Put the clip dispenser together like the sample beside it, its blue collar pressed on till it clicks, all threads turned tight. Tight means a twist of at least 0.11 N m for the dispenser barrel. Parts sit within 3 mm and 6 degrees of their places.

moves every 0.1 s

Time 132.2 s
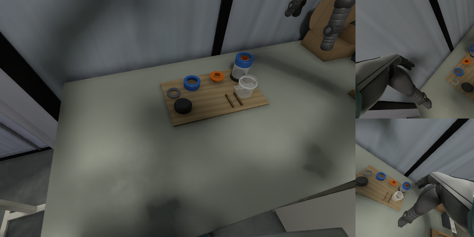C554 R558536326500600500493500600096t515488623i521606624m504606625e621520277 L474505338500600500507500400096t515512623i521394624m504394625e419489280

hold
R500505502500496500500t500506501i500494501m500494500 L495500500
R500514505500490500500t500511501i500489501m500488500 L488500499
R500524512500478500500t500508501i500493501m500488500 L479500498
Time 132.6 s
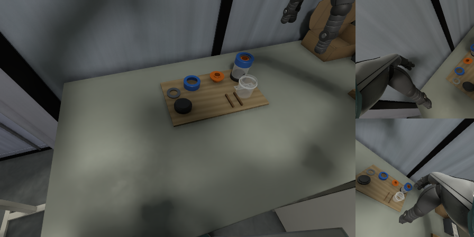C554 R557540328500600500482500598087t515496624i521597626m504598625e622522276 L471505337500600500507500400096t515512623i521394624m504394625e418490280

R500533519500464500500t500506500i500495500m500495500 L471500498
R501537524500456500500i500499500 L466500498
R501538526500453500500t500509501i500494501m500499500 L464500498
R501538526500452501500t500502500i500499500m500499500 L464500498
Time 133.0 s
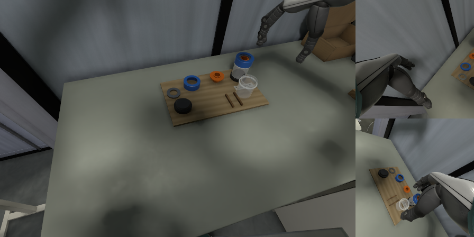C554 R558554336501600499434501575079t515501624i521594626m504595625e624531275 L459505337500600500507500400096t515512623i521394624m504394625e407493277

R501538526501451501500t500508501i500496501m500496500e486516522 L465500498e476506488
R501540527501451500500t500497499i500501499m500499500e477515530 L465500498e478505487
R501542526501452500500e467516538 L465500498
R500544524501456500500e462517538 L464500498
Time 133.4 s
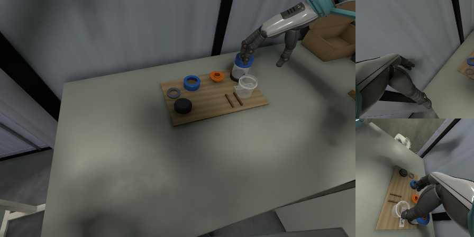C554 R558573349500600499400500506077t515501624i521593625m504593625e614539287 L442505335500600500507500400096t515512623i521394624m504394625e398496272

R500543520501462500500t500498500e461515533 L465500498
R500536514501473499500 L469500497
R500525507501486499500 L476500498
R501514503501495499500 L486500499
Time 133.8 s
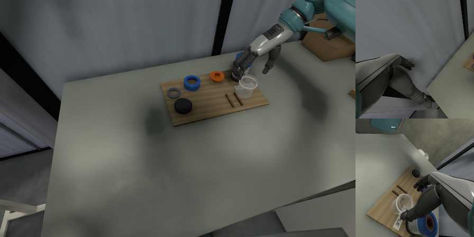C554 R558586353500600500404499473078t515500624i521593625m504593625e602544297 L430505334500600500507500400096t515512623i521394624m504394625e391499268

L494499499
L499500500
hold
R500500500500500500500t500501500i500499500m500499500
R500502500t500505500i500494500m500495500
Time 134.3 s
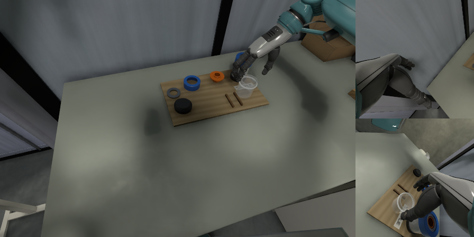C554 R558587354500600500404500473077t515501624i521593625m504593625e601544298 L429505334500600500507500400096t515512623i521394624m504394625e390499267

R500507499
R501510499t500505500i500494500m500495500
R501512500t500505500i500494500m500495500
R500510500t500505500i500494500m500495500
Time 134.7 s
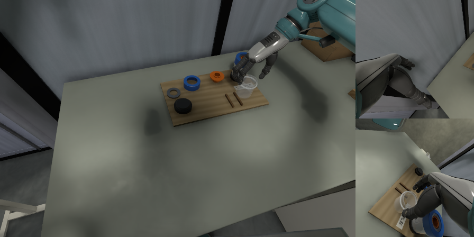C554 R558591354500600500404500473063t515507624i521584625m504586625e601546297 L430505334500600500507500400096t515512623i521394624m504394625e390499267

R499507500t500505500i500494500m500495500
R500503500t500504500i500495500m500495500
Rt500504500i500495500m500495500
Rt500504500i500495500m500495500
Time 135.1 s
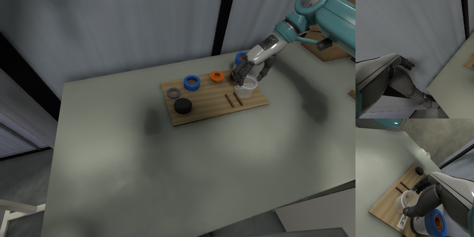C554 R558592353500600500404500473052t515512624i521578625m504580625e601547297 L430505334500600500507500400096t515512623i521394624m504394625e390499267

R500500500t500504500i500495500m500495500
Rt500499500i500501500m500495500
Rt500501500i500499500m500499500
Rt500510499i500495499m500498499
Rt501518498i500489499m500496499
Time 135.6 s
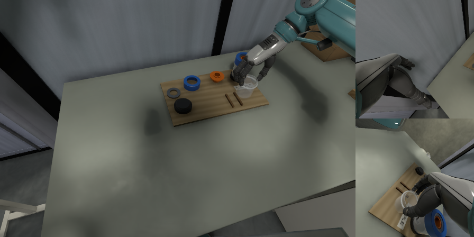C554 R558592353500600500404500473050t515512624i521577625m504577626e601547297 L430505334500600500507500400096t515512623i521394624m504394625e390499267

R499496500t501522497i500488498m500494498
R498488499500499500500t501520497i499488498
R488484496500492500500t501521496i499486497m500492498
R473485492500482500500
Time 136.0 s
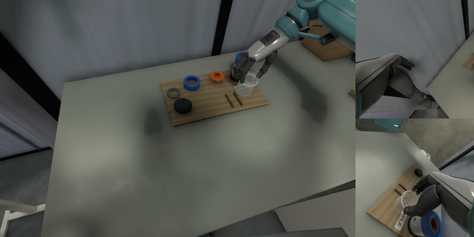C554 R556588353500600500405500469048t515514624i521576625m504577625e600546298 L430505334500600500507500400096t515512623i521394624m504394625e390499267

R459488489500473500500t502521497e469492518
R452489486500467500500e460491520
R449492484500465500500e453493521
R448494484500465500500e449495517
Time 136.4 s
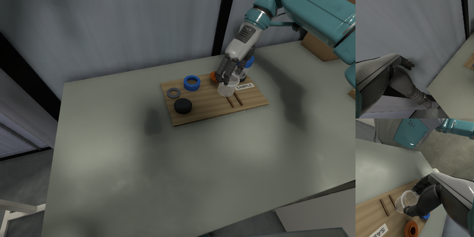C554 R537584347500600500428500431047t515514624i521576625m504577625e585543306 L430505335500600500507500400096t515512623i521394624m504394625e390499267

R448496485500465500500e443494515 L500500500
R447497484500464500500e439489511
R450499484500466499500e439485505
R455500486500470499500e442486500
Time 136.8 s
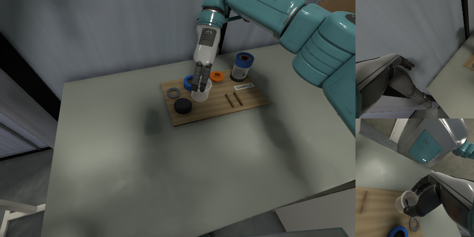C554 R518583341500600500466500406047t515514624i521576625m504577625e560538310 L430505334500600500507500400096t515512623i521394624m504394625e390499267

R465503490500477500500e452492496
R477506494500485500500e466498495
R488505497501492500500
hold
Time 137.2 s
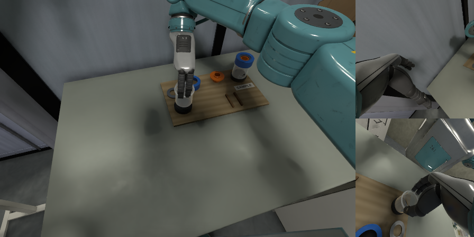C554 R505584337500600500496500400047t515514624i521576625m504577625e545536308 L430505334500600500507500400096t515512623i521394624m504394625e390499267

hold
hold
hold
R500503499
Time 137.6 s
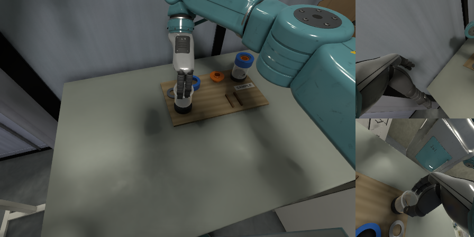C554 R505585337500600501496501400047t515514624i521576625m504577625e545537308 L430505334500600500507500400096t515512623i521394624m504394625e390499267

R500506499
R500506499
R500505500
R500505500
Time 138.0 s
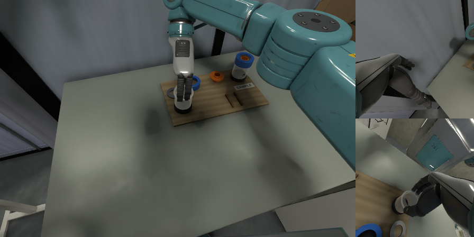C554 R505587337500600501496501400047t515514624i521576625m504577625e545538308 L430505334500600500507500400096t515512623i521394624m504394625e390499267

R500505500
R500504500
R500504500499501501500
R500504500499507500500
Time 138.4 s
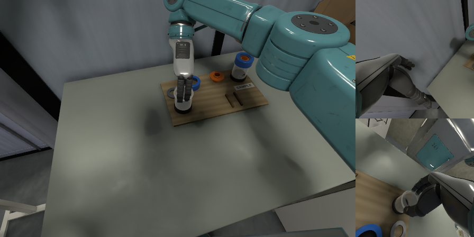C554 R505588337500600500495500400047t515514624i521575625m504576625e545539308 L430505334500600500507500400096t515512623i521394624m504394625e390499268

R500505500500516500500
R500505500500526500500
R500505500500535500500e542505503
R499505501500545500500e553504501
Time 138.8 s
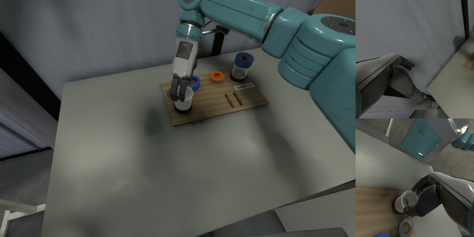C554 R504588337500600501455501410047t515514624i521575625m504576625e557540310 L430505334500600500507500400096t515512623i521394624m504394625e390499268

R499505501500552500500e561504496
R500505501499556501500e562503491
R500505501499556501500
R500505501500555500500
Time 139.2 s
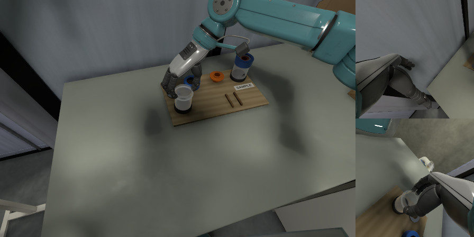C554 R504588337501600501409501459047t516514624i521575625m504576625e580540307 L430505334500600500507500400096t515512623i521394624m504394625e390499268

R500505501500554500500e537482487
R500505501500548501500e526474489
R500505501499542501500e515474492
R500505501499539501500e507479495
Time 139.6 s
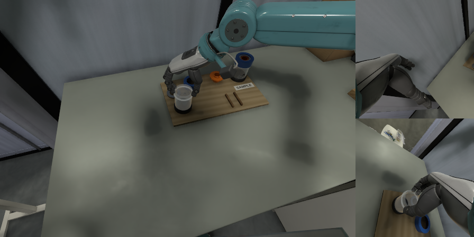C554 R503588337501600500406500534047t516514624i521575625m504576625e591530303 L430505334500600500507500400096t515512623i521394624m504394625e390499268

R501505500499540500500t500522496i499487498m501494499e503493498
R501505500500541500500e496501502
R500505501500544500500e489500505
R500505501500549500500
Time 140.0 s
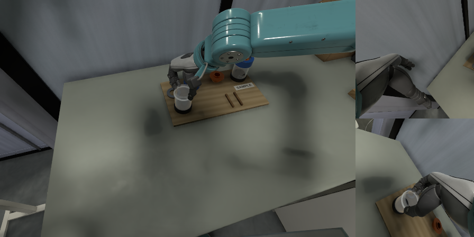C554 R503588337500600500442500582047t514514624i521576625m504577625e590528303 L430505334500600500507500400096t515512623i521394624m504394625e390499268

R501505502500554500500
R501505502500556500500e458501513
R501505502500556500500e452502512
R502505501500556499500e451503509
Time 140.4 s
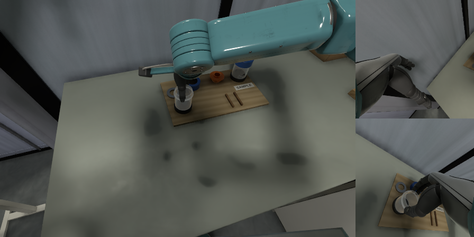C554 R503588338499600500518500598047t513514624i521575625m504577625e574527308 L430505334500600500507500400096t515512623i521394624m504394625e390499268

R502505501500556499500e451507506
R502505500499556499500t504522496e451500502
R502505500499554499500e454494498
R501505500500547499500e461498497
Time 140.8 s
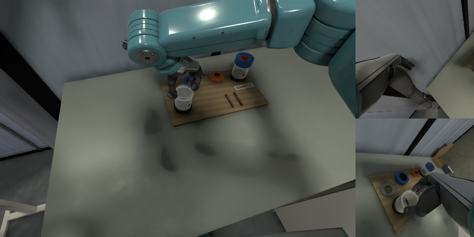C554 R504589338500600500582500558047t515514624i521575625m504577625e555527309 L430505334500600500507500400096t515512623i521394624m504394625e390499268

R501504499500539500500e473506498
R501504499500529500500e481510499
R501504500500520500500e488508499
R500504500500510500500
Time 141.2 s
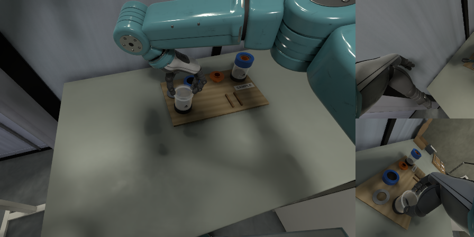C554 R504588338500600500597500524047t515514624i521576625m504577625e546528308 L430505334500600500507500400096t515512623i521394624m504394625e390499268

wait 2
R500502500t501513499i499492499m500496500
R500501500t500502500i500499500m500499500
R500500500t500499500i500501500m500501500
R500499500t500499500i500501500m500502500
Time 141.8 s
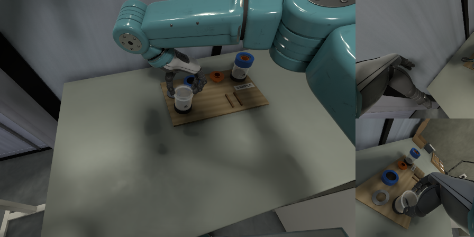C554 R504588338500600500597500523050t515512624i521577625m504578625e546529308 L430505334500600500507500400096t515512623i521394624m504394625e390499267

R500499500500497500500t500498500i500502500m500502500
R500499500500493500500t500498500i500502500m500502500e504491499
R500499500500484500500t500494500i500508500m500506500
R500499500500475500500t500497500i500507500
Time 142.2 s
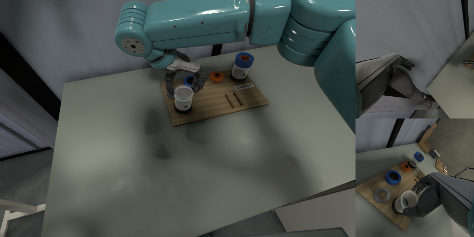C554 R504588338500600500592500539059t515508624i521582626m504582625e547526308 L430505334500600500507500400096t515512623i521394624m504394625e390499267

R499500500500463500500i500505500
R499500500500454500500m500502500e532485500
R499500500500449500500
R499500499500449500500
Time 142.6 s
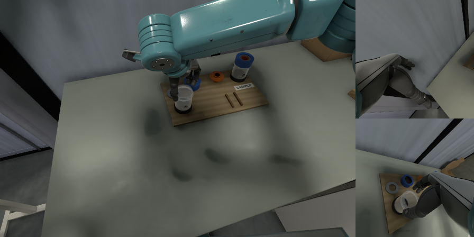C554 R504588338500600500548500588063t515508624i521585625m504585625e559521308 L430505335500600500507500400096t515512623i521394624m504394625e390499267

R499500499500449500500e545495496
R500500499499449500500
R500500499499448500500e547500491
R500500499500449501500
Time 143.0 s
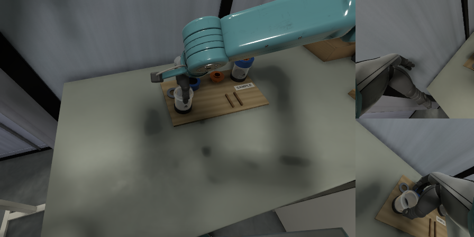C554 R503588337501600500484500599063t515508624i521585625m504585625e578520306 L430505334500600500507500400096t515512623i521394624m504394625e390499267

R500500499500450501500e536502489
R501500500499452501500
R501499501499457501500
R500500501500461501500
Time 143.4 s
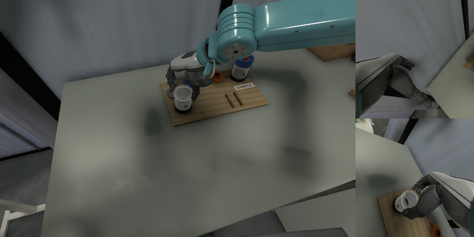C554 R504588337501600500421500561063t515508624i521585625m504585625e590521302 L430505334500600500507500400096t515512623i521394624m504394625e390499267

R500500501500463501500
R501500501500463500500e500516503
R501500500500463500500
R500500499500461500500
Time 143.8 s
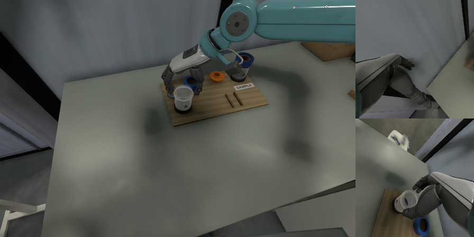C554 R504588337500600500401500512063t515508624i521585625m504585625e591528303 L430505334500600500507500400096t515512623i521394624m504394625e390499267

R501501500500455500500
R501501500500450500500e468520513
R501501500500448500500
R500500500500448500500
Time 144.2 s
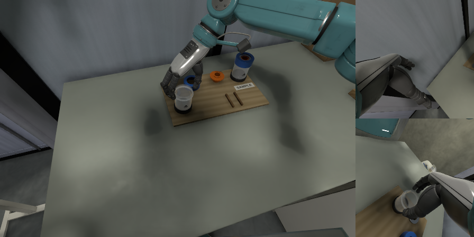C554 R504588337499600500417499444063t515508624i521585625m504585625e579537307 L430505334500600500507500400096t515512623i521394624m504394625e390499267

R500500500500448499500e443502508
R501500500501449499500
R501500501501454499500
R500500500501461499500
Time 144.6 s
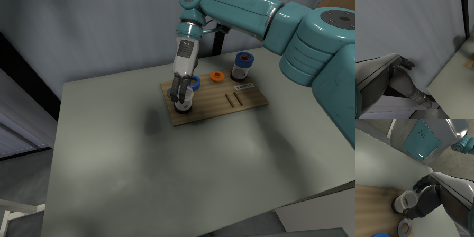C554 R505588337498600499465499406063t515508624i521585625m504585625e556538310 L430505334500600500507500400096t515512623i521394624m504394625e390499267

R500500500501470498500
R501499501501480498500
R501500501501490498500
hold
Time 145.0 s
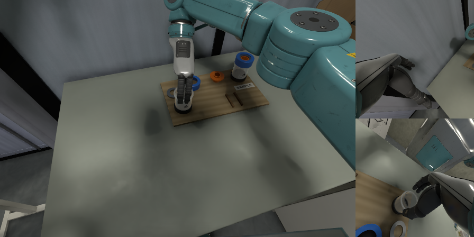C554 R505588337500600499497499400063t515508624i521585625m504585625e545537308 L430505334500600500507500400096t515512623i521394624m504394625e390499267

hold
hold
Rt500504500i500496500m500496500
R500501500t500506500i500495500m500495500
Ri500495500m500495500
